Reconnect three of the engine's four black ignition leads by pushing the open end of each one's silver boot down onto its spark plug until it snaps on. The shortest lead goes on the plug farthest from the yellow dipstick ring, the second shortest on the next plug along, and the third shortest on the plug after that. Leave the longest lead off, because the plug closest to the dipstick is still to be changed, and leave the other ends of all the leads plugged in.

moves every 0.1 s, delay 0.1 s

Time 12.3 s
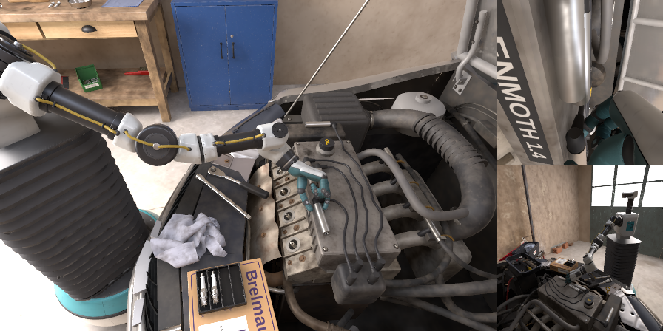C545 R549660366513561422599488507013t515528624i515568625m506544574r490540566l479539560e445607376

Rt500503500
Rt500503500i500496500
Rt500503500i500496500
Rt500503500i500501500
Rt501504499i501495499r500500499
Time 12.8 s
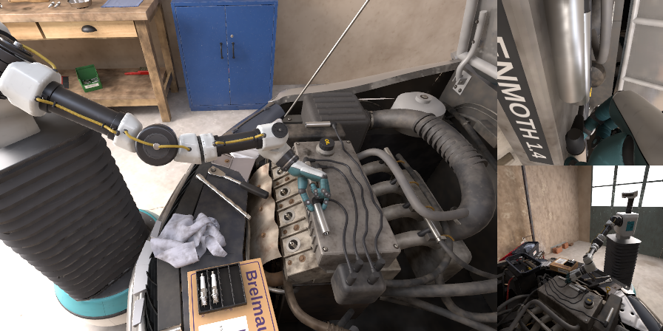C545 R549660366513561422599488507008t515532624i515566625m506544574r490540566l479539560e445607376

Rt502515495i503484495m500500497r500500497l500500498
Rt503524490i504473489l501500497
Rt503526489i504472488m500500497r500500497
Rt503527489m500500497r500500497l501501497
Rm500500497r500500497
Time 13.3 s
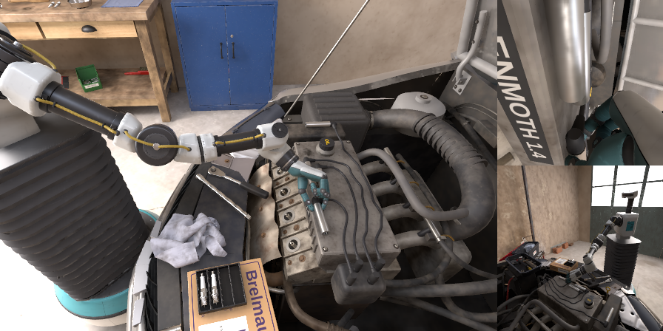C545 R549660366513561422599488507005t515533624i516563625m506544571r490540563l479539557e445607376

Rm500500497r500500497l500500498
Rm500500497r500500497l500500498
R498496500
R497487500m500500497r500501498l500501498
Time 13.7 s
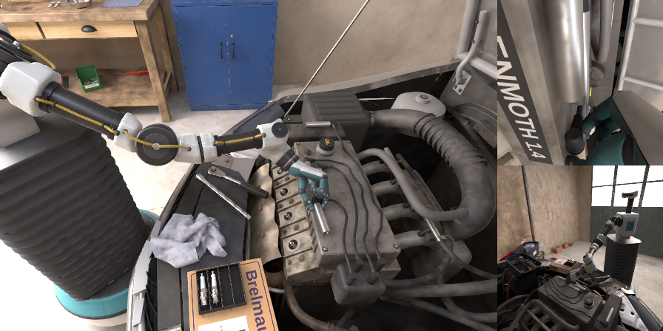C545 R549660366513561422599488507005t515533624i518563625m506544567r490540559l479540554e445607376

R496477499501501499500
R492475498504503494500t504527489m500500497r500501498l500501498
R488480496507505489500
R484487496510507486500
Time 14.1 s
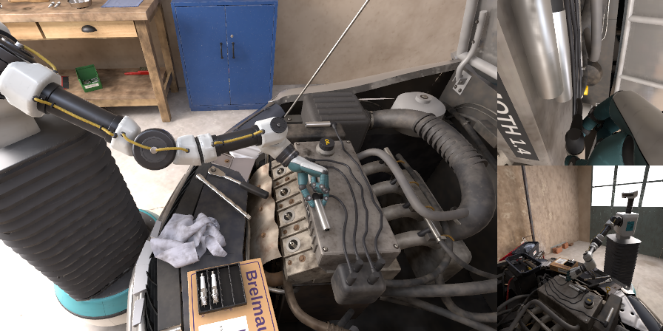C545 R547653366514563424599483504005t515533624i518563625m506544564r490541557l478541552e442609369

R484489495511507484500m500501499r499501499l500501499
R485493495512507484500
R486494495512507484500
R486495495512507484500r500502500
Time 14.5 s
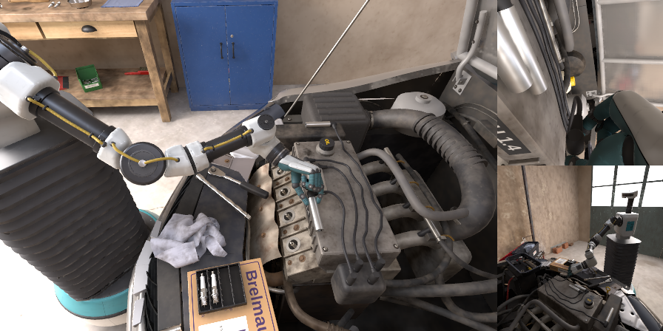C545 R542651365521570432593464492006t515533624i519563625m506545563r490542556l478542551e438610359

R486495495512506484500
R487496494513505484500t506527488
R488496495513505485500
R488497495513505485500
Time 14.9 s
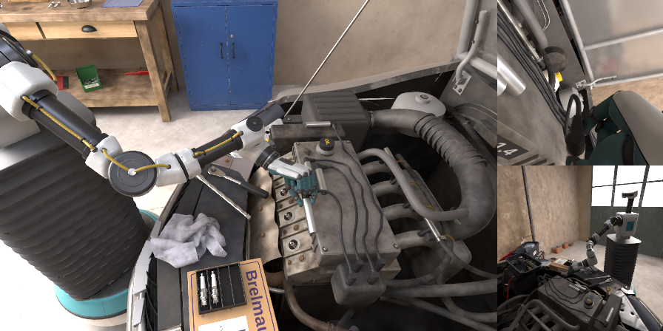C545 R538650363532575442582447478006t514533624i519563625m506545563r490543556l478542551e435610351

R488498496514505485500
R488498495514504485500t508526489
R489498495515504485500
R489498496515503485500
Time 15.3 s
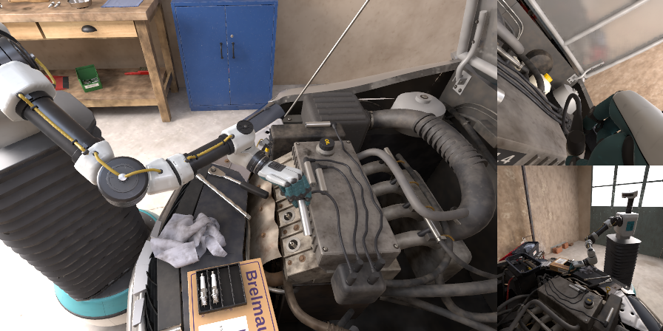C545 R535650362544577454569438463006t515533624i519563625m506545563r490543556l478542551e432608344

R489499496515503485500
R489500496515503486500
R489500495515503486500
R490500495516502486500
